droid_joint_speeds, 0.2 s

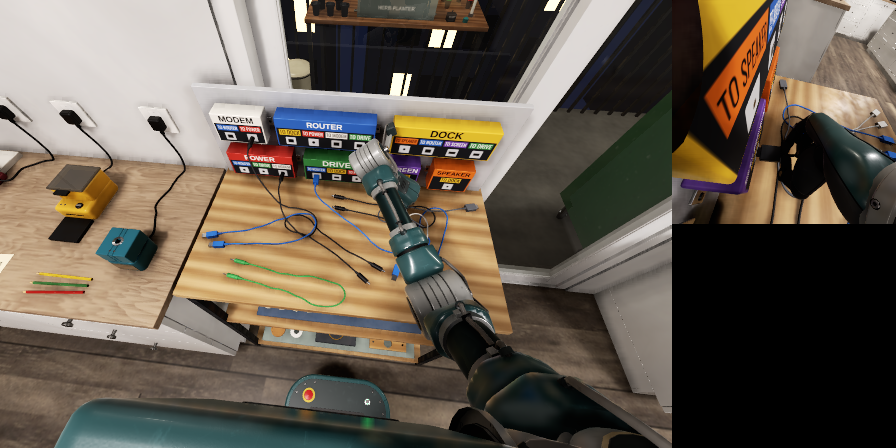R joints 36 0 -27 69 -20 -105 130, 627 -125 50, 38 2 -92, -24 -96 -13, 0, tips 13 39 106, 19 52 108, 6 45 62, -10 43 56, -22 42 50. Torso joints 758. Base. Head 6 57. Camera 121 4 665, 54 5 -84, 10 -100 0

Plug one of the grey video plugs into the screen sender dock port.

[0.04, -0.01, -0.01, -0.08, -0.01, 0.10, 0.01, 1.00, 0.000, 0.000, 0.000, 0.000, 0.000, 0.000, 0.000, 0.000, 0.000, 0.000, 0.000, 0.000, 0.000, 0.000, 0.000, 0.000, -0.001, 0.000, 0.00, 0.00, 0.00]
